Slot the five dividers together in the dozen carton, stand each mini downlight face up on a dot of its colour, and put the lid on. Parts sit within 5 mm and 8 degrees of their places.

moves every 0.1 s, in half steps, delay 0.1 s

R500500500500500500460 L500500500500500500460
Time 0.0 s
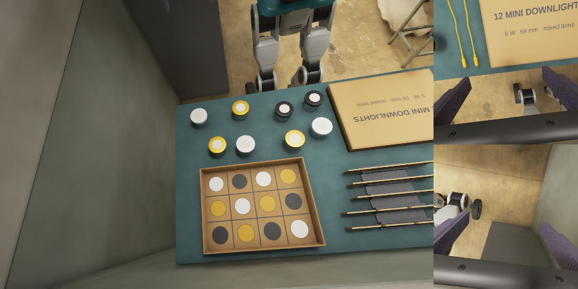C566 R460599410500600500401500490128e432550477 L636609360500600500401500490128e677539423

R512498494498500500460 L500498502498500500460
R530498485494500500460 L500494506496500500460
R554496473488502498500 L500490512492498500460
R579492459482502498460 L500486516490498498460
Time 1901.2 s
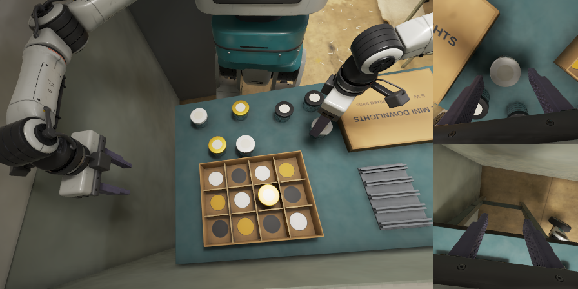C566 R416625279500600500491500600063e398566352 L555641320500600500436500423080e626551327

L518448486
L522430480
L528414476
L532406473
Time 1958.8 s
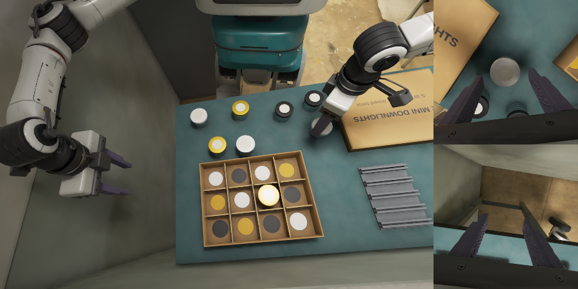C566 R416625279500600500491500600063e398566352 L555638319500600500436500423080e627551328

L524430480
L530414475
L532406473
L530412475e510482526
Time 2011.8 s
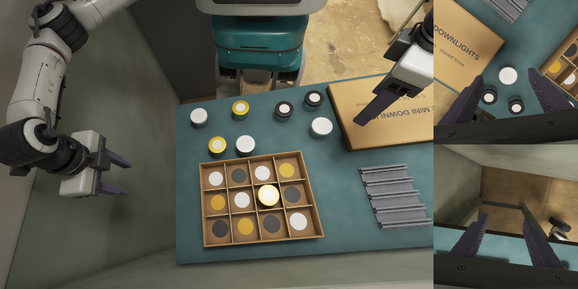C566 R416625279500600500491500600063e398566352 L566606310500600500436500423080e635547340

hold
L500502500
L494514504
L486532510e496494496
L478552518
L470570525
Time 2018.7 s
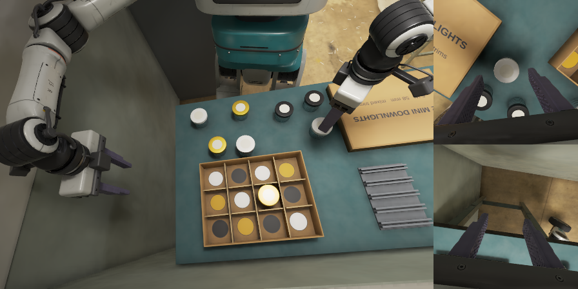C566 R416625279500600500491500600063e398566351 L557632319501600500436501423080e628548331

L494538504
L498520502
hold
L500500500
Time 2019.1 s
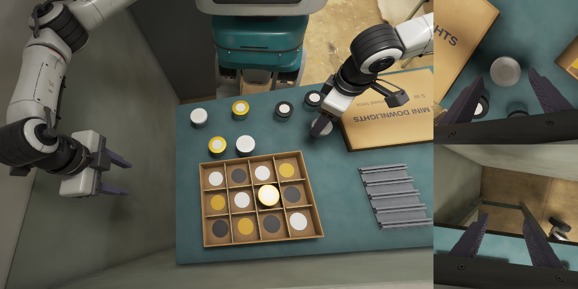C566 R416625279500600500491500600063e398566351 L555641320501600500436501423080e626550327

hold
L502496498
L506484496
L510468492
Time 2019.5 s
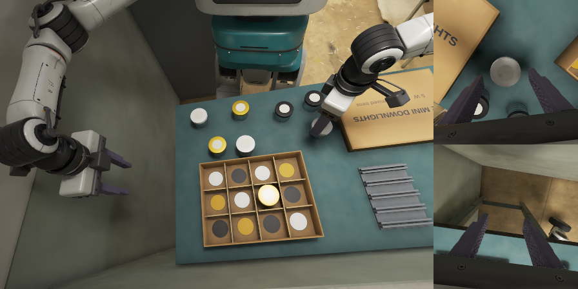C566 R416625279500600500491500600063e398566352 L555640320500600500436500423080e626550327

L516448486
L524430480
L530414475
L532406473500500500500e523486538
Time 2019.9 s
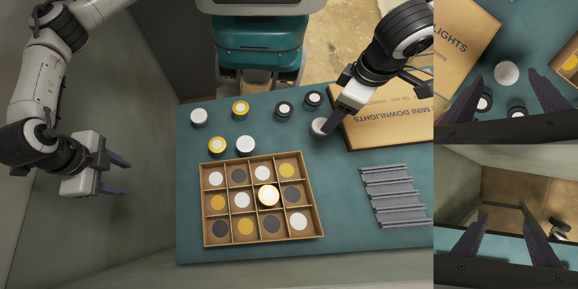C566 R416625279500600500491500600063e398566352 L559627316500600500436500423080e631549333

L530412475e515484530
L526426480e508486520
L518446484
L512464490
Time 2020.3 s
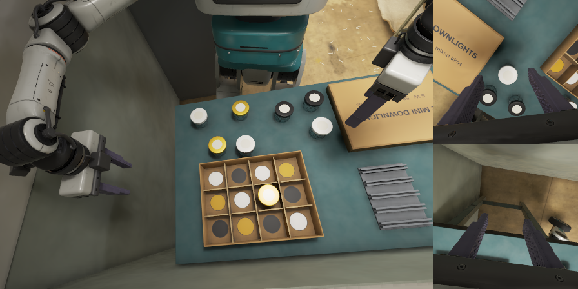C566 R416625279500600500491500600063e398566352 L565609311499600500436500423080e635547340

L506482494
hold
L500500500
hold
L498502502
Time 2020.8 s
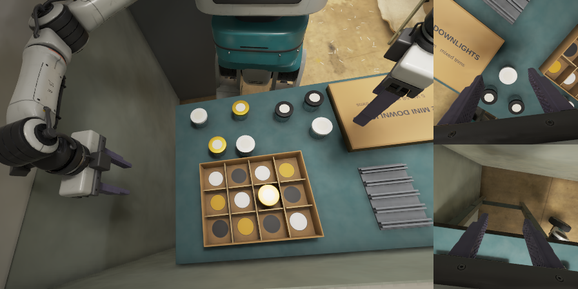C566 R416625279500600500491500600063e398566351 L566606310500600500436500423080e635546340

L494516506
L488532510
L478552516
L470570525
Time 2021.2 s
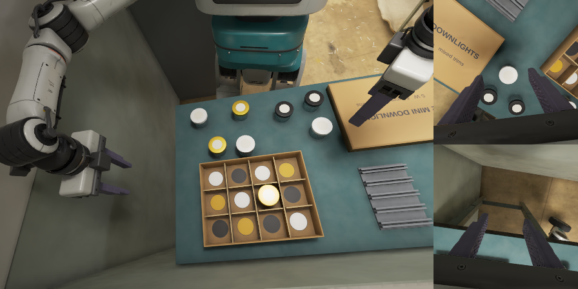C566 R416625279500600500491500600063e398566351 L565609311500600500436500423080e634546340

L466586529e482504472
L466592529e475504464
L470584525e477510464
L478574518e477514468
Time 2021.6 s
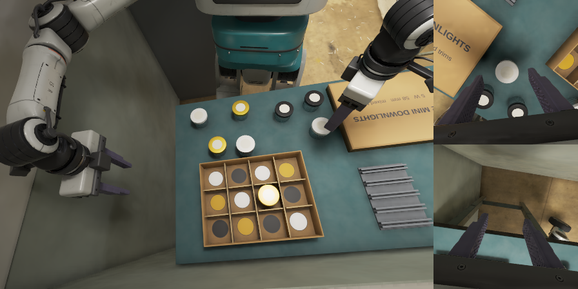C566 R416625279500600500491500600063e398566351 L558627317501600500436501423080e630547333

L488556510
L494538504
L498520500
hold
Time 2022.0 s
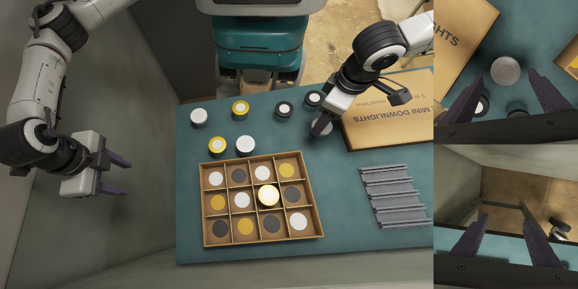C566 R416625279500600500491500600063e398566351 L555640320500600500436500423080e626550327

hold
hold
L506484496
L512468492
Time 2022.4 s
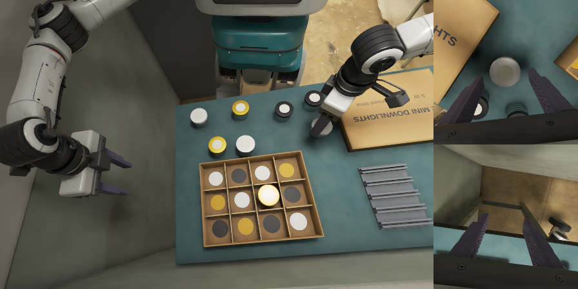C566 R416625279500600500491500600063e398566351 L555640320500600500436500423080e626550327

L518446486
L524430480
L528414476
L532406473e521484536
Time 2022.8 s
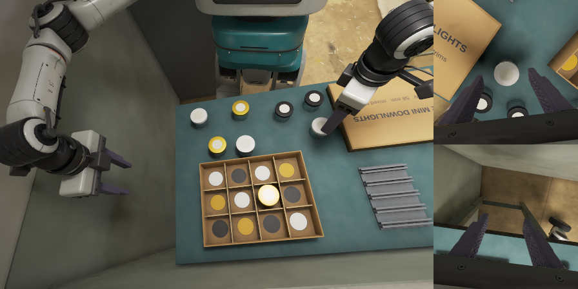C566 R416625279500600500491500600063e398566351 L559627316500600500436500423080e631549333

L530412475e517482530
L526424480
L518444486
L512464490
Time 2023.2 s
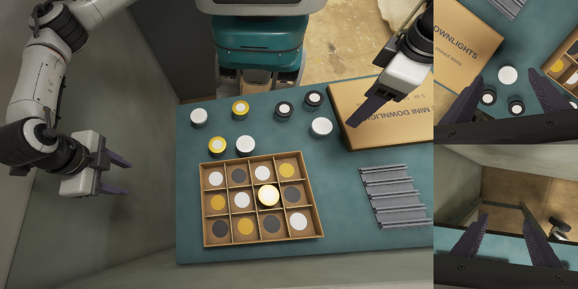C566 R416625279500600500491500600063e398566351 L565609311499600500436500423080e635547340

L506482494
hold
hold
L500502500
hold
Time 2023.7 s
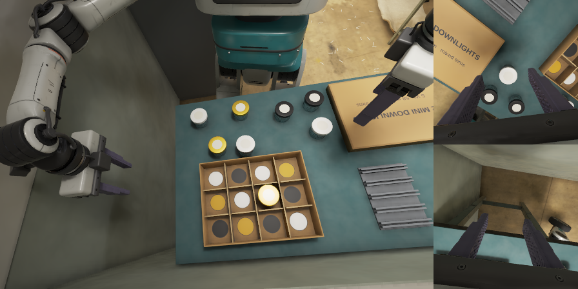C566 R416625279500600500491500600063e398566351 L566606310500600500436500423080e635546341

hold
L494516506
L486532512
L478552518
L470570523e488502480
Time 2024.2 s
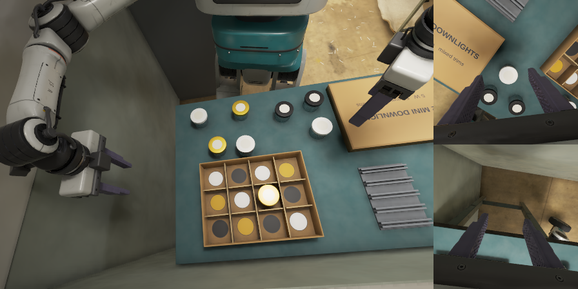C566 R416625279500600500491500600063e398566352 L565609312500600500436500423080e635546340

L466586527e482502472
L464592529e475508462
L470586525e475512462
L478574518e479514468
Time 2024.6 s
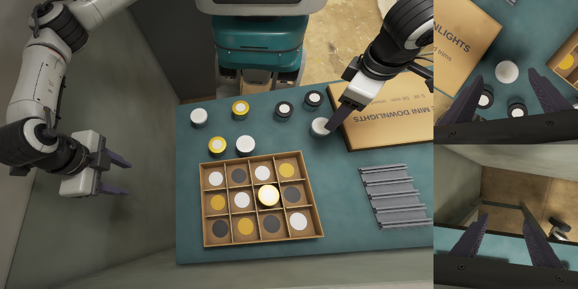C566 R416625279500600500491500600063e398566351 L558627317501600500436501423080e630547333

L488556510
L494538506
L498518502
hold
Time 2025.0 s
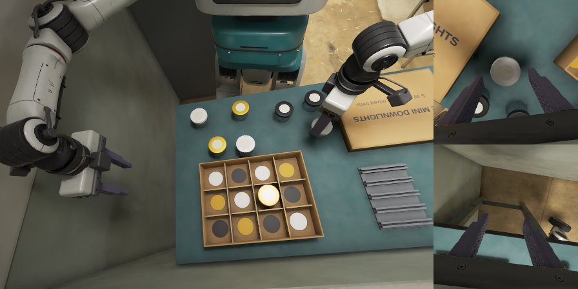C566 R416625279500600500491500600063e398566351 L555640320500600500436500423080e626550327

hold
L506486496
L512468490
L518446484
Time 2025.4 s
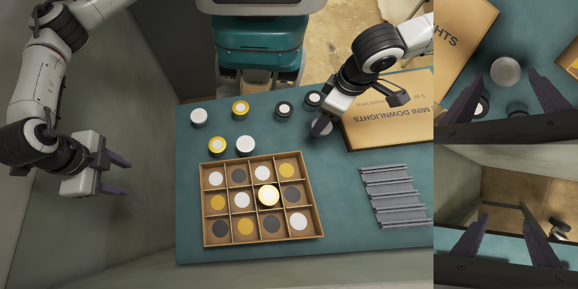C566 R416625279500600500491500600063e398566352 L555640320500600500436500423080e627550328

L524430480
L528414476
L532406473
L530412475
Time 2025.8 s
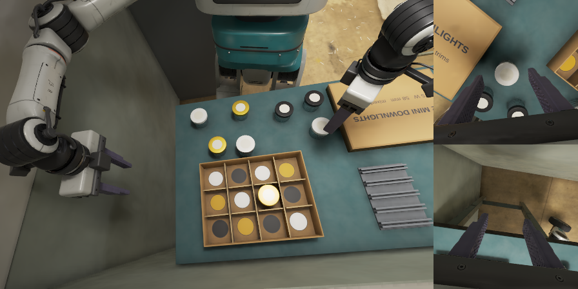C566 R416625279500600500491500600063e398566352 L560625315500600500436500423080e632549335

L526424480
L518444486
L512464490
L506482494
